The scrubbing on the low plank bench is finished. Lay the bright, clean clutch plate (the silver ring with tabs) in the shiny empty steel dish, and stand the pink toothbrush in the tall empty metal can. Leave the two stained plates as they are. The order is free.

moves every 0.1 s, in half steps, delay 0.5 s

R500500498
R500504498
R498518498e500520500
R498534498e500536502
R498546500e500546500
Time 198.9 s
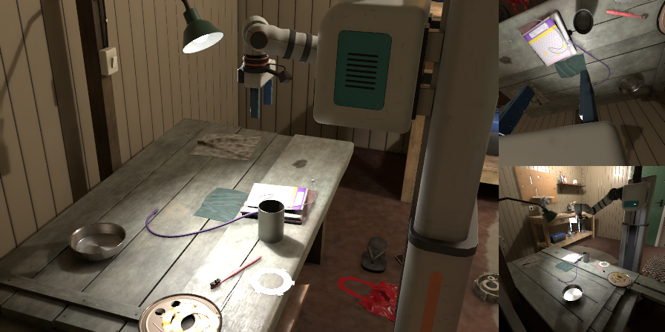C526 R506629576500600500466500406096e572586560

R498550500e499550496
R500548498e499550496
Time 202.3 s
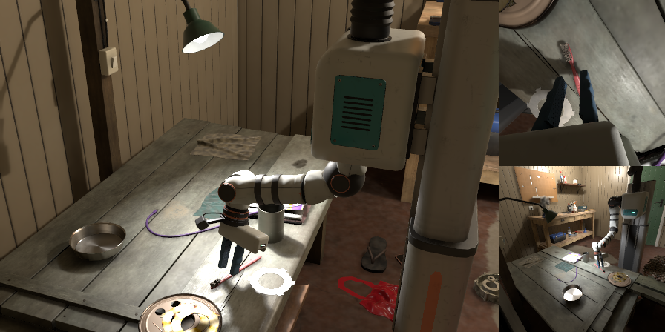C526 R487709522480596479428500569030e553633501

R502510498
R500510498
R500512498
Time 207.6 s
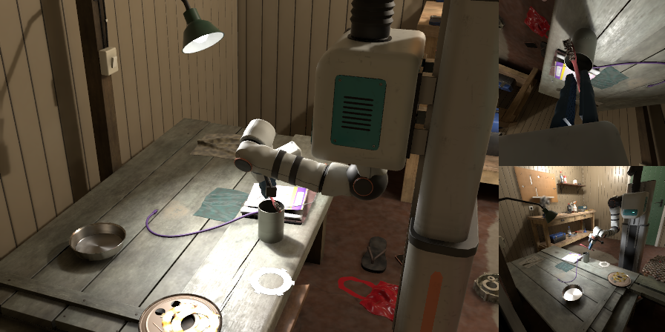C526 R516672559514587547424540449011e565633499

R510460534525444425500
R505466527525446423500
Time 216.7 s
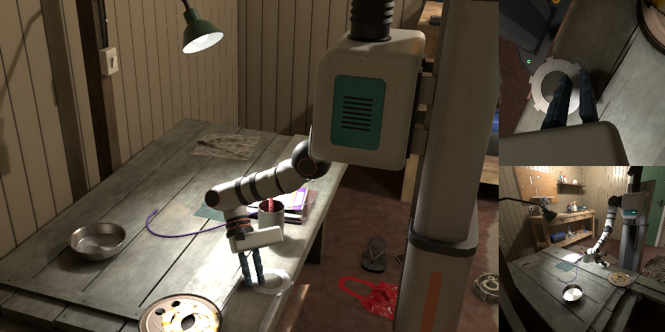C526 R505712511523577440407500464020e537629514

R500492498
R500496500
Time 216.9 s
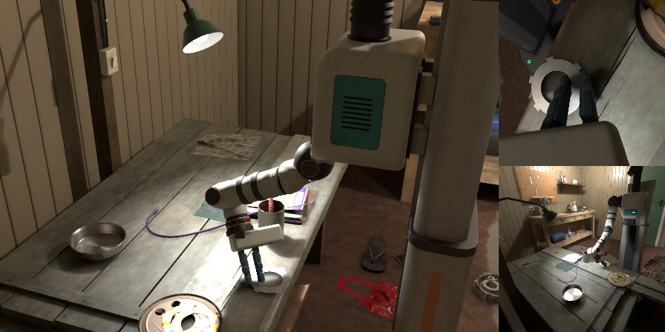C526 R505711511523577440407500464020e539630513

R500498500
hold
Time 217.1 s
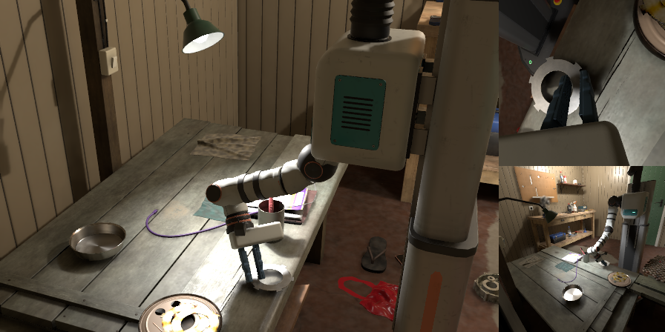C526 R505709511523577440407500464020e541631512

hold
R498496502502496502500
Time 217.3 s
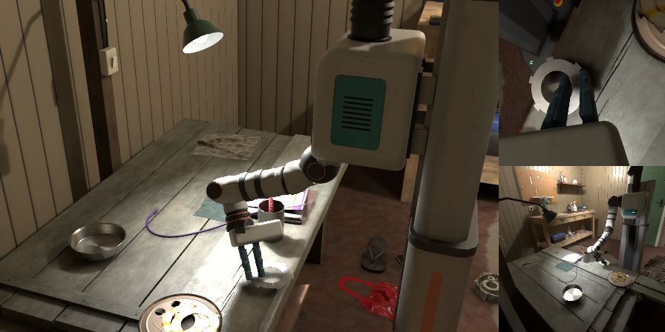C526 R505708510523577440407500464020e541631512

R493492503501492506500
R487486506502488511500
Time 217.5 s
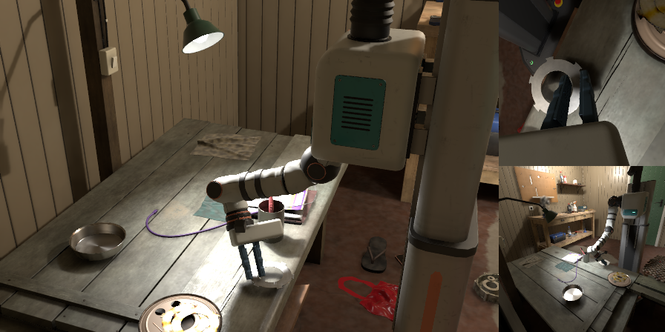C526 R505708511523577440407500464020e541631512

R480482509504484515500
R474478512503480519500
R469472515505474521500
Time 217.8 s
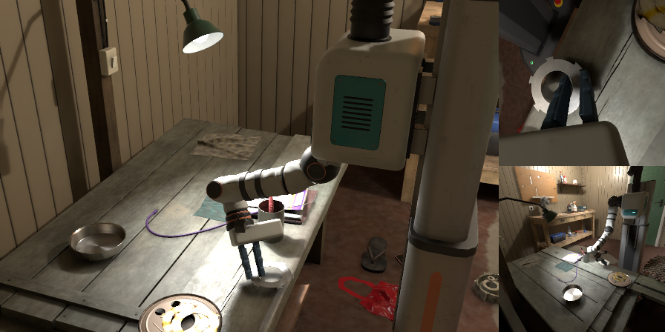C526 R505708511523577441407499463020e541631512

R464466520506468525500
R459460523505464529500
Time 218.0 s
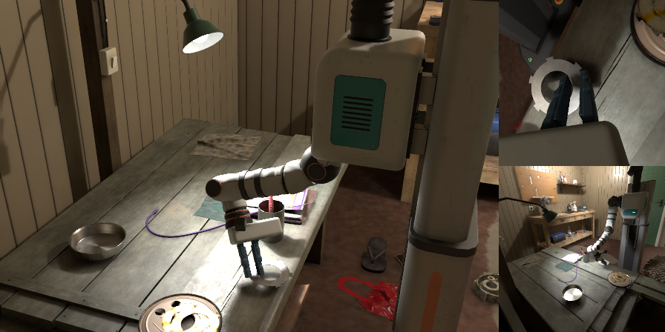C526 R503706512522579443410494457020e542631512

R453456526506458534500
R449454526508454536500
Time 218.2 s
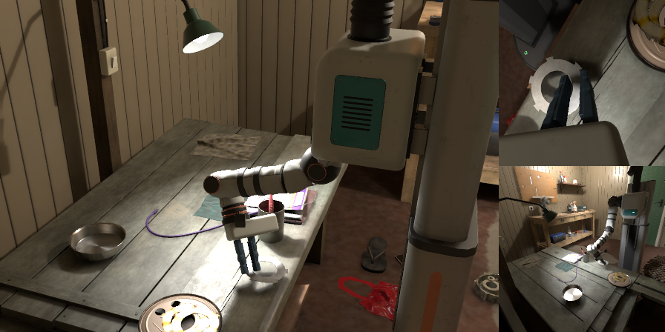C526 R500703514521581446415488449020e541631511

R449452526510452534500
R447450527511452532500
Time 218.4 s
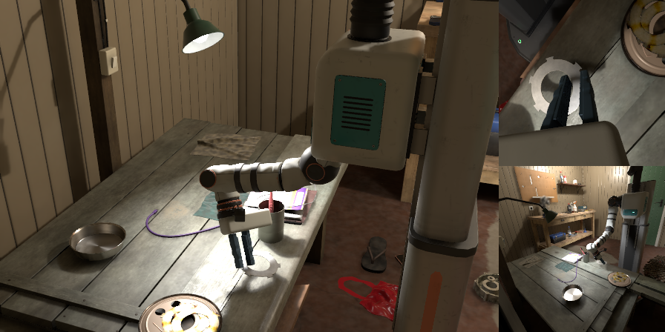C526 R496699516519584450424481438020e540631511

R448450530511452532500
R448452530513450531500
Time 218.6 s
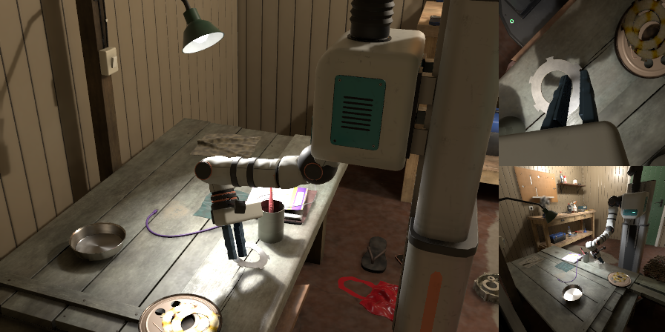C526 R490694519516588455439473426020e539630510

R447450527515450529500
R447450527516450527500
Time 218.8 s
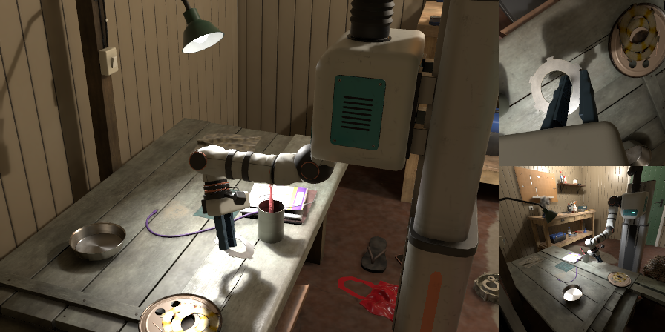C526 R486690521513591460452470417020e536629510

R449450528516448527500
R449450528518446525500
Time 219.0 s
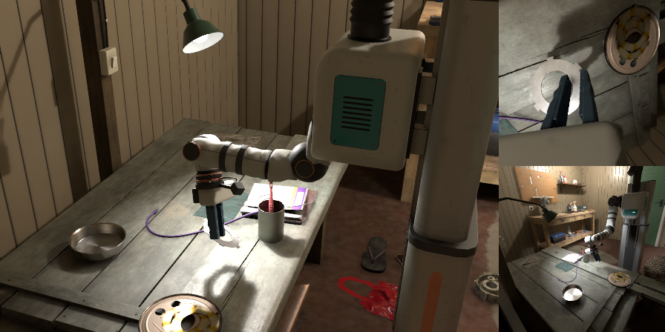C526 R480685525509593465473469409020e533628510

R449450528520448524500
R449448528521448522500
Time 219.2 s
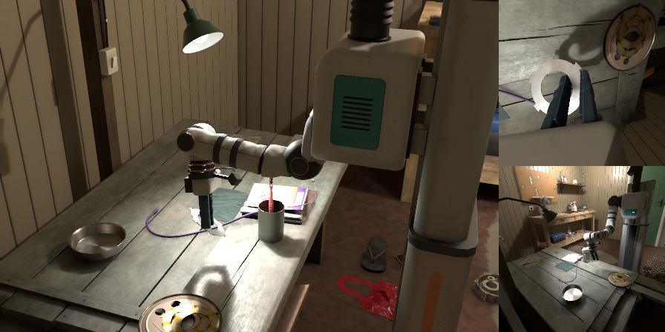C526 R472678529503596473500473404020e530627510

R449448528521446520500
R447450527523446518500
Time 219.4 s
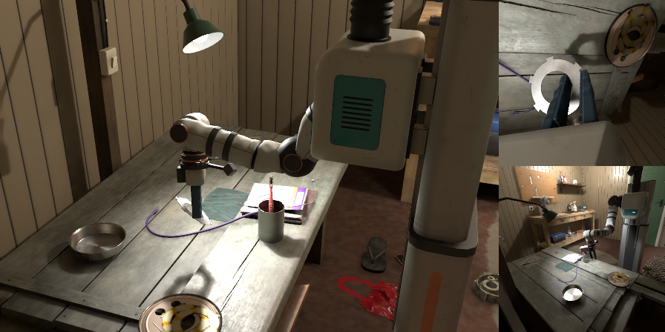C526 R467673532498598479522480405020e527625510

R447448527526446517500
R449448528526446515500
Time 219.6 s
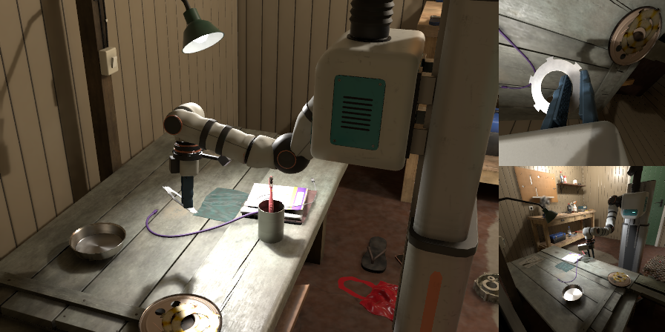C526 R461667536493599486542490410020e523623510

R448448530526446513500
R448446530528448513500
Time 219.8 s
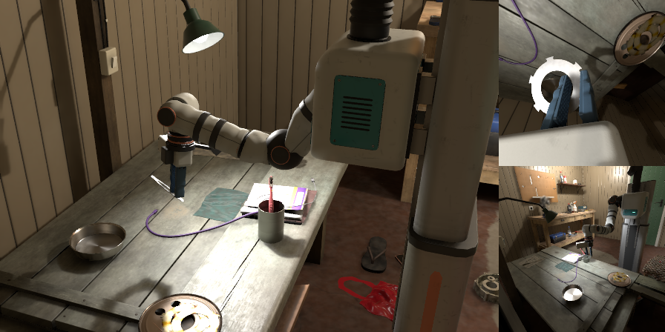C526 R455661539489599492561501421020e520620510

R449446528531448511500
R449446526531448509500
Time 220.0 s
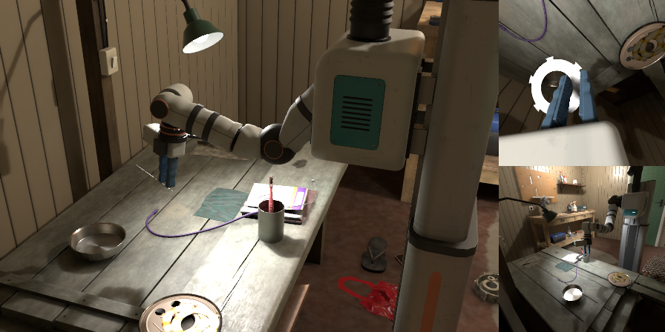C526 R450657541485599497572509432020e516617510

R449446528533448508500
R449446528535448508500
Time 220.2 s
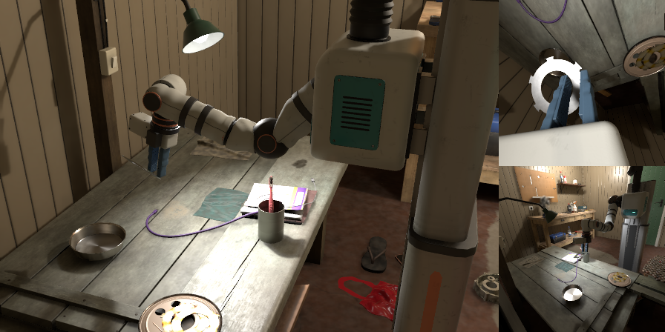C526 R443650546479598505587520454020e513614511

R449446528535448506500
R447446527536450502500
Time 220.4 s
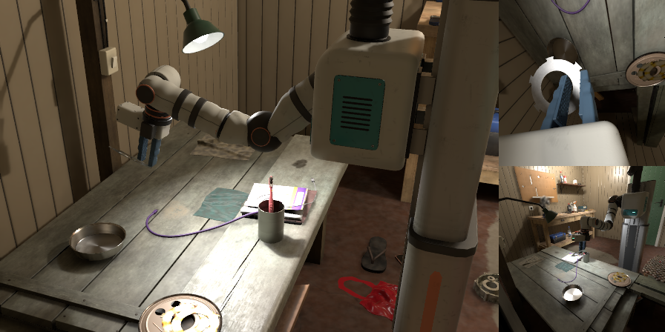C526 R439646548476596510592526470020e510610512

R449446528536452500500
R449446526538452501500
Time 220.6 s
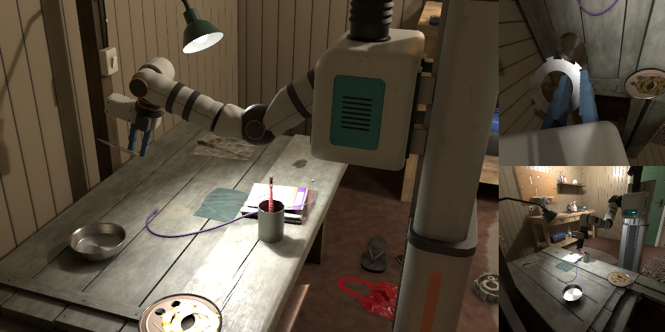C526 R433640551471594516595531492020e507606512

R454448522536456500500
R458452521533460499500
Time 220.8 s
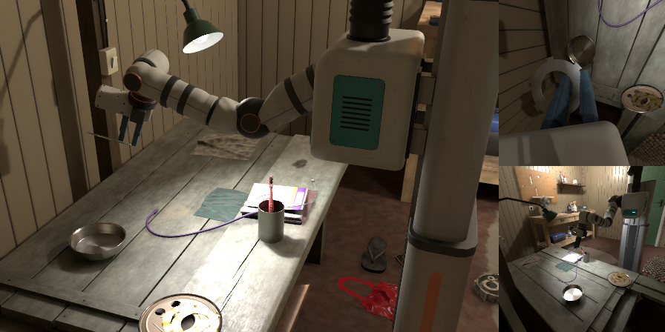C526 R427634555465591522593532516020e504603513

R464460518529466499500
R469466515526472500500
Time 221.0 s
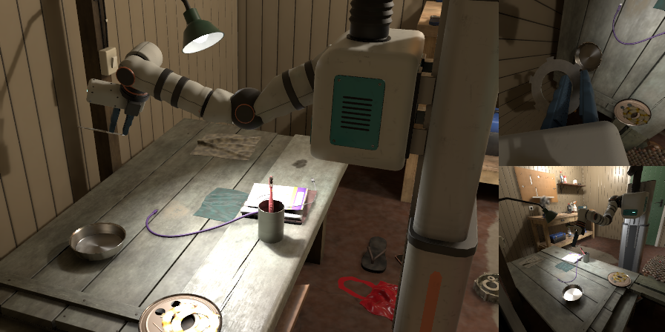C526 R420627559460587529587526542020e501597514

R474472512522476500500
R480476509516482499500
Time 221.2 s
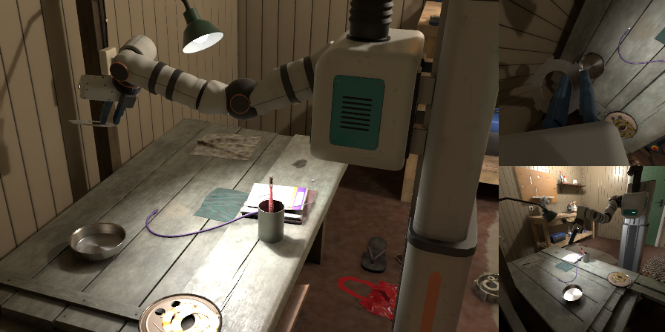C526 R416623561456584533581521555020e499593515

R487482506512488500500
R493488503508492501500
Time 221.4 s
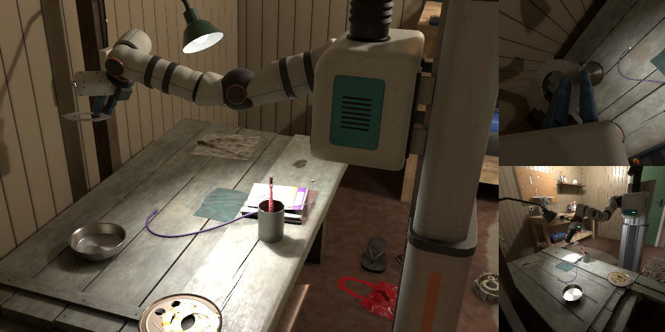C526 R412619563452580536573513567020e498588516

R498494500504496501500
hold
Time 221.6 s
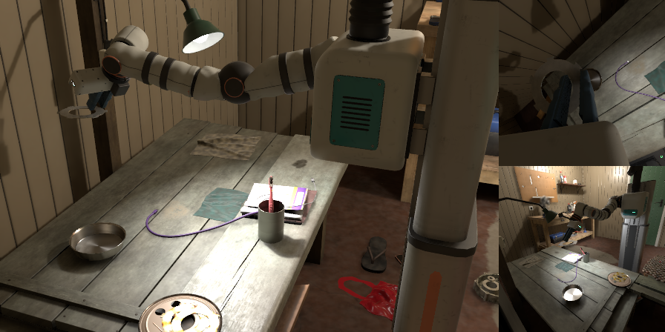C526 R409616565449577538566506575020e497585517

hold
hold
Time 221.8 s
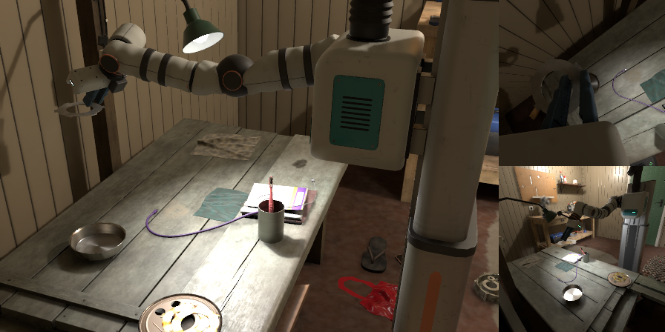C526 R407614566447575540562502579020e496582517

hold
R503496496
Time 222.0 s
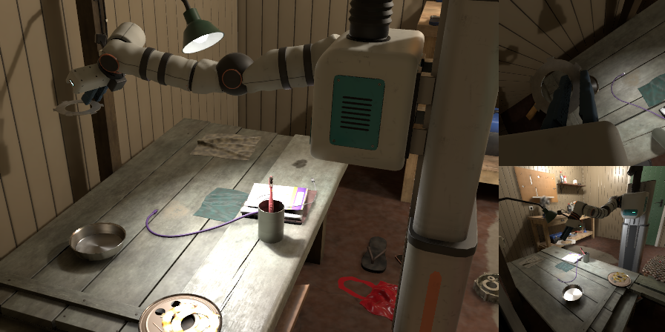C526 R406614566447575540561501579020e496582517

R505496497
hold
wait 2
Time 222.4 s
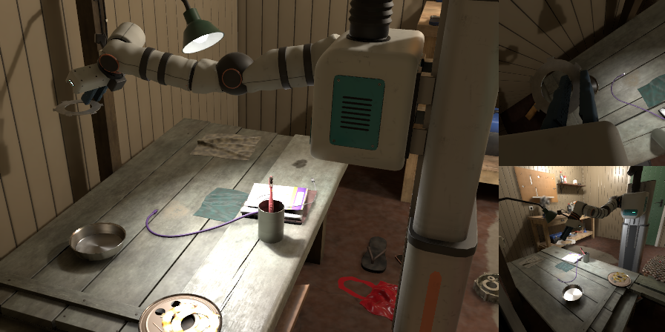C526 R406614566447575540561501579020e496582517

R501500496
R501504496e500506500
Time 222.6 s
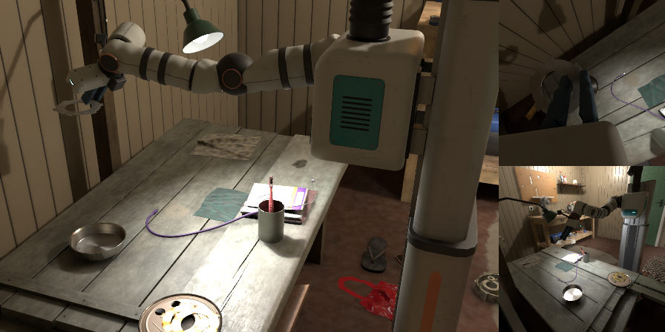C526 R407613566447575540561501579020e496583517

R502510498e500514500
R502518498e500522502
R502526498e500526500
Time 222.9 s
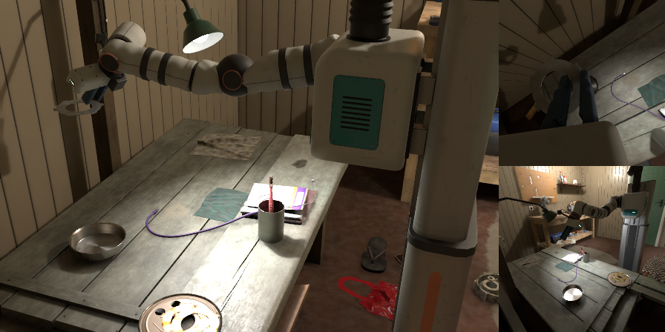C526 R407613566447575540561501579020e496583517

R503532496e500534500
R501538496e500538500
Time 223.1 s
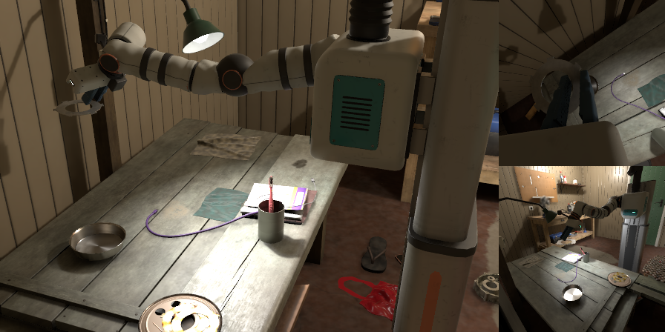C526 R407614566447575540561501579020e496583517

R500544498e500542500
R500548498e500546500
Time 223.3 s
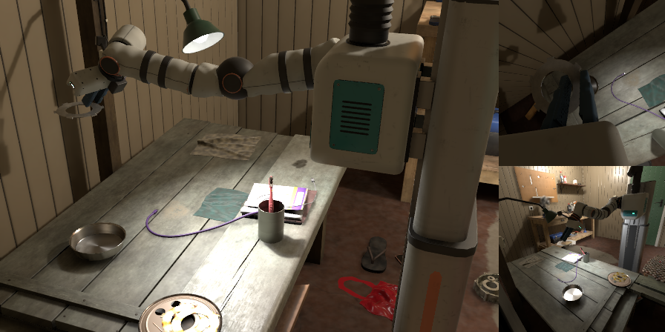C526 R407617566447575540561501579020e496586517

R502550498e502548500
R503544496e502544500
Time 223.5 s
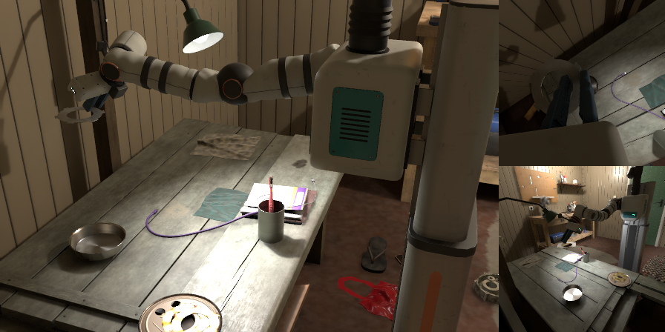C526 R407620566447575540561501579020e496590517

R500534498e500538500
R500536498e500538502
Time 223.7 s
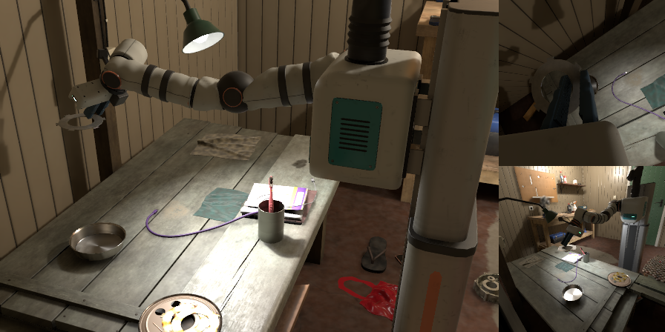C526 R407627566447575540561501579020e496594517

R502540498e500544502
R502544498e500546500
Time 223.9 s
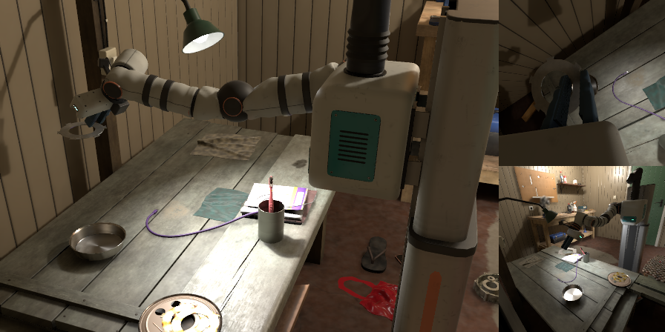C526 R407631566447575540561501579020e497600517

R502544498e500544500
R501540496e500542500
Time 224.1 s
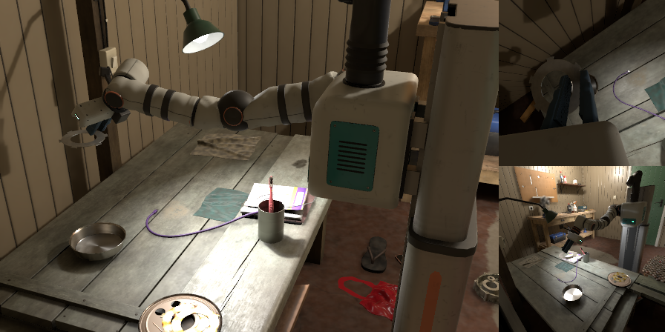C526 R407636566447575540561501579020e497604517

R501538496e500542500
R500540498e500544500
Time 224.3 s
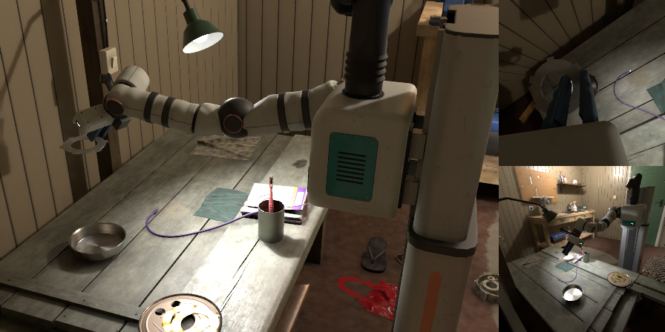C526 R407641566447575540561501579020e497609517

R502544498e500544502
R502540498e500542500
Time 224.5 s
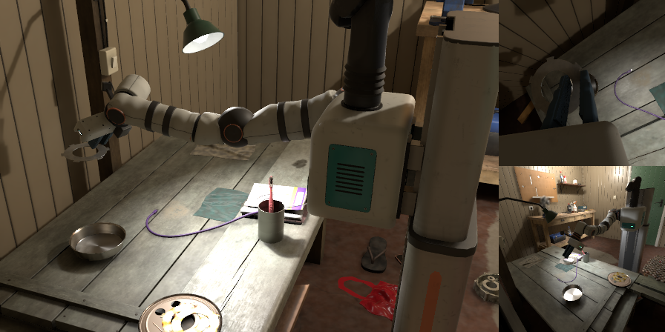C526 R407646566447575540561501579020e497614517

R500540498e500542500
R500538498e500542500
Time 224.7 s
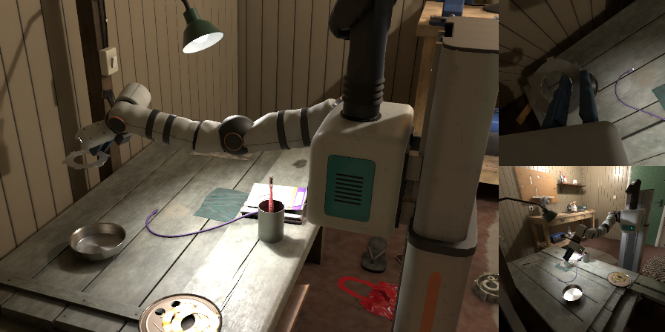C526 R407650566447575540561501579020e497619517

R502540498e500544500
R502542498e500544500
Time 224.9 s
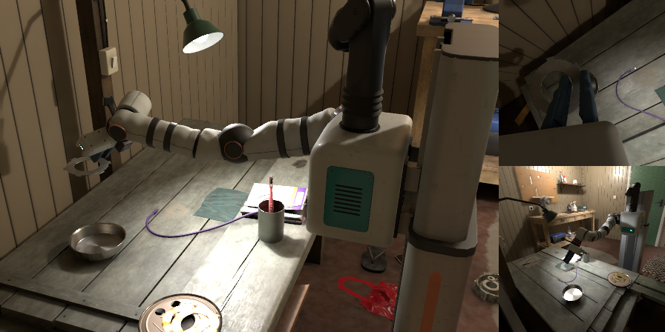C526 R407655566447575540561501579020e497624517

R500544498e500544500
R500542498e500544500
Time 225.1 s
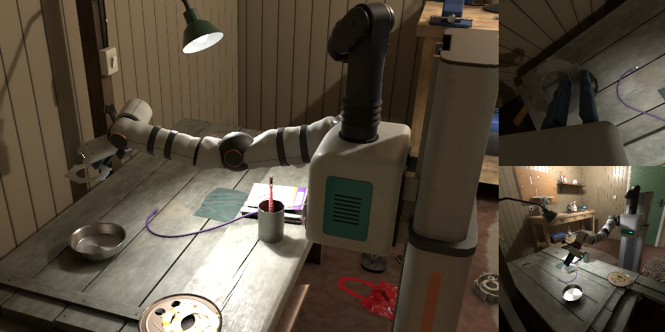C526 R407660566447575540561501579020e497628517

R500542498e500544500
R503542496e500544500
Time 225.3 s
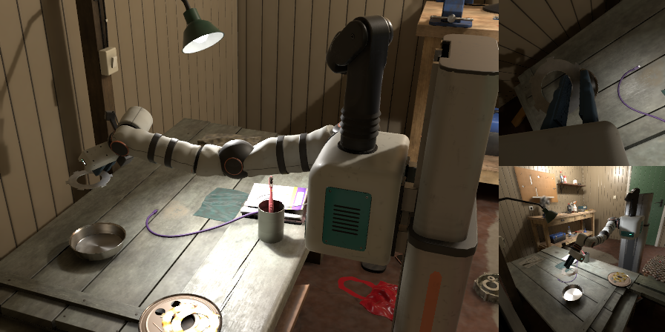C526 R407664566447575540561501579020e497633517

R502540498e500542500
R500538498e500540500
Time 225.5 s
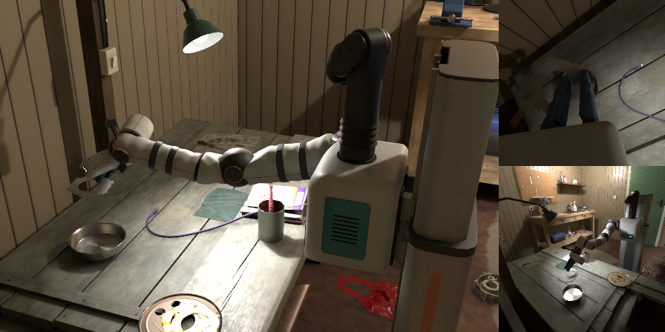C526 R407670566447575540561501579020e497638517

R500540498e500542500
R502540498e500544500
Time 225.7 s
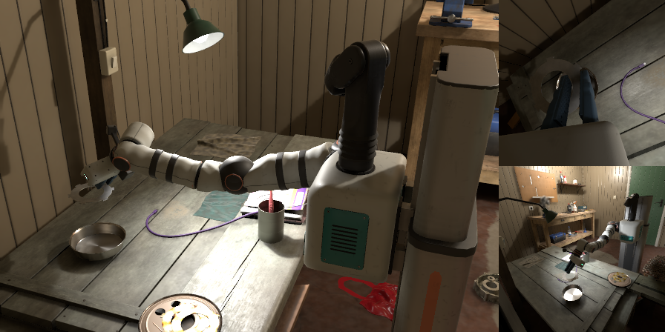C526 R407674566447575540561501579020e497643517

R502540498e500542500
R500538498e500540500
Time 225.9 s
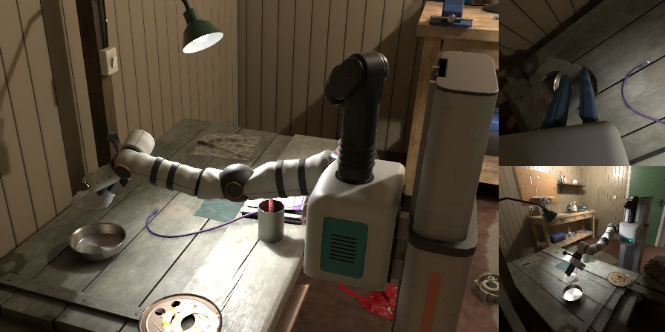C526 R407680566447575540561501579020e497648517

R500540498e500542500
R500540498e500544500
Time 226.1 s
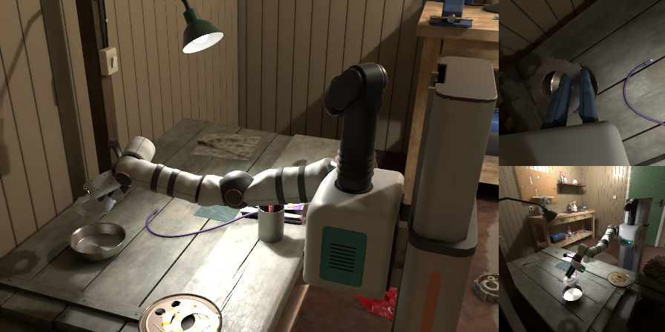C526 R407685566447575540561501579020e497652517

R502538498e500544500
R502534498e500540500
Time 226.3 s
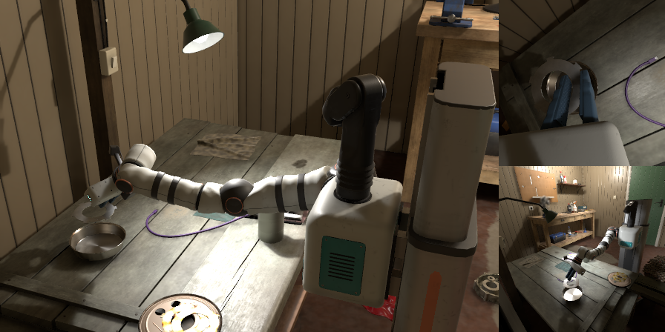C526 R407688566447575540561501579020e497657517

R500528498e500534502
R500520498e500526502
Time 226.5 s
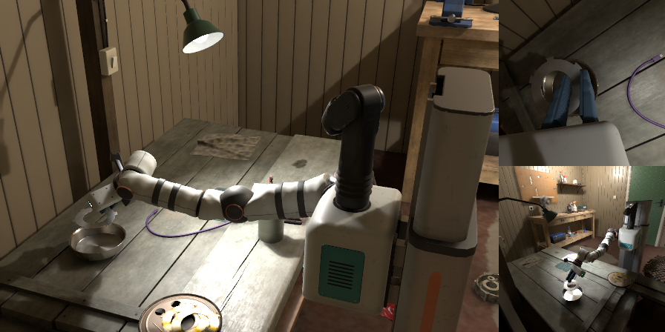C526 R407693566447575540561501579020e497662517

R502514498
R502506498
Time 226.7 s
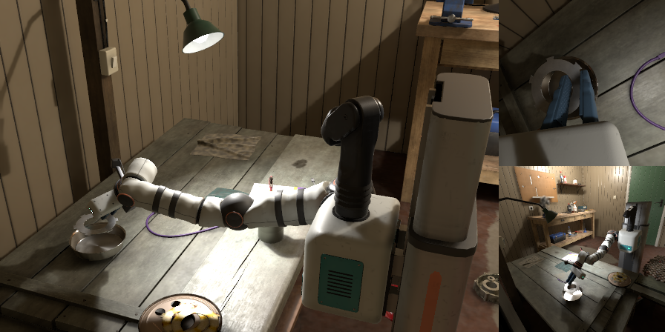C526 R407699566447575540561501579020e497667517

hold
hold
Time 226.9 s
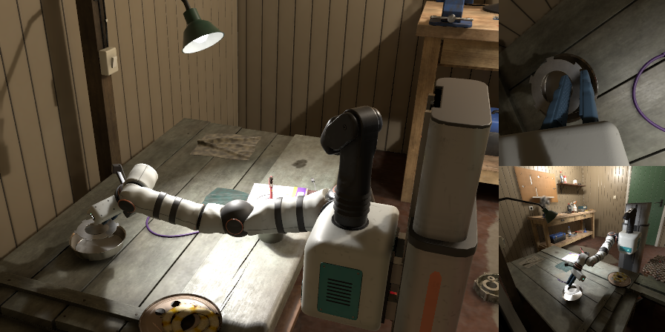C526 R407702566447575540561501579020e496671517

hold
hold
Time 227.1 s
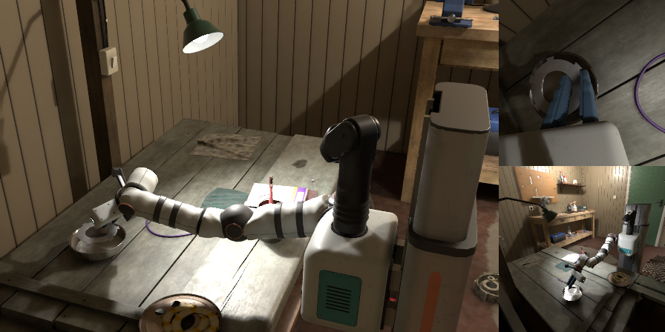C526 R407703566447575540561501579020e496673517

R500502498
R500508498
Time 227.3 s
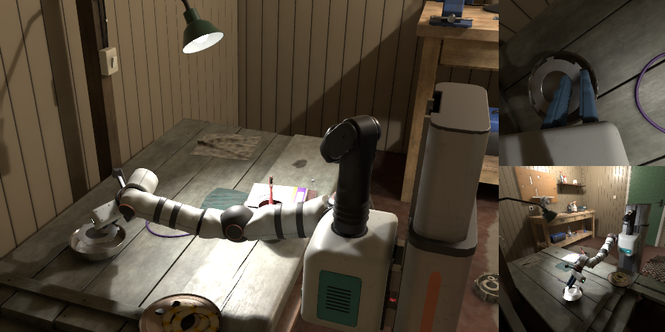C526 R407703566447575540561501579020e496673517

R500514498
R501518496500498500500
R499522496
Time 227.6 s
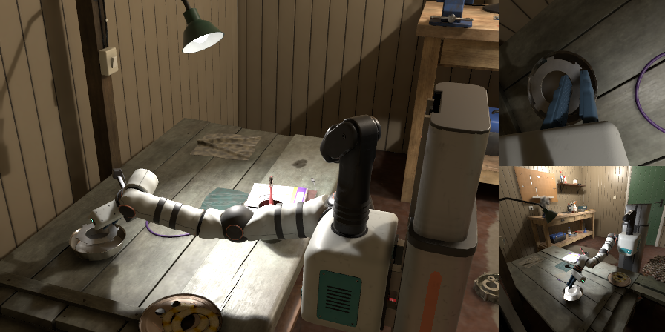C526 R407703566447575540561501579020e496673517

R498524498498500500500
R500522498
